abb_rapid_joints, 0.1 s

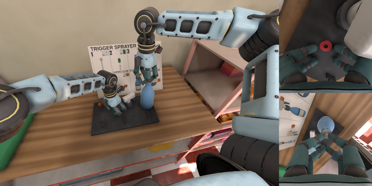R joints 132 47 -119 102 -63 89 27, 459 -217 203, 0 0 -100, -94 -34 0, 8, tips 19 -10 131, 19 14 132, -19 6 130, -19 -6 130. L joints 105 -12 -130 59 -51 64 -96, 507 -62 4, 0 0 -100, -88 -47 0, 35, tips 19 25 110, 19 -25 110, -19 -25 110, -19 25 109. Torso joints 621. Head -25 45. Camera 128 -36 503, 64 -30 -71, -42 -91 0
T_ROB_R: MoveAbsJ [132.3,47.3,-118.6,101.7,-62.6,89.2,27.3], vmax, fine, tool0;
T_ROB_R: g_MoveTo 8.4;
T_ROB_R: Set_thumb [18.6,-10.3,131.1];
T_ROB_R: Set_index [18.6,14.3,132.1];
T_ROB_R: Set_middle [-18.6,5.6,129.7];
T_ROB_R: Set_ring [-18.6,-5.6,129.7];
T_ROB_L: MoveAbsJ [105.5,-11.6,-130.2,59.3,-51.3,64.1,-96.0], vmax, fine, tool0;
T_ROB_L: g_MoveTo 34.5;
T_ROB_L: Set_thumb [18.6,25.5,109.9];
T_ROB_L: Set_index [18.6,-25.3,109.8];
T_ROB_L: Set_middle [-18.6,-25.2,109.8];
T_ROB_L: Set_ring [-18.6,25.2,109.5];
Set_torso [621.2];
Set_head [-24.9,45.1];

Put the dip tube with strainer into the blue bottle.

T_ROB_R: MoveAbsJ [132.2,47.3,-118.6,101.7,-62.7,89.1,27.2], vmax, fine, tool0;
T_ROB_R: g_MoveTo 0.0;
T_ROB_R: Set_thumb [18.6,2.3,125.6];
T_ROB_R: Set_index [18.6,-6.8,122.8];
T_ROB_R: Set_middle [-18.6,-8.0,122.6];
T_ROB_R: Set_ring [-18.6,7.9,122.6];
T_ROB_L: MoveAbsJ [105.4,-11.6,-130.2,59.2,-51.3,64.1,-96.0], vmax, fine, tool0;
T_ROB_L: g_MoveTo 33.5;
T_ROB_L: Set_thumb [18.6,23.6,109.4];
T_ROB_L: Set_index [18.6,-23.4,109.3];
T_ROB_L: Set_middle [-18.6,-23.3,109.3];
T_ROB_L: Set_ring [-18.6,22.9,109.0];
